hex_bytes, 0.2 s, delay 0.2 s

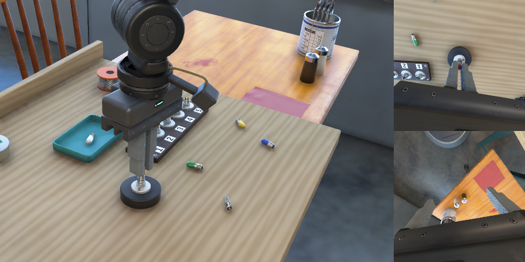R 426 239 1058, 0 100 0, -86 0 -50, 110. L -41 427 576, 0 100 0, -58 0 -82, 8. Camera 486, 5 54 84, 100 -9 0

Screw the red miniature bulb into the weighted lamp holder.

8008008008008008000008067F780D8067FDCFDF3C
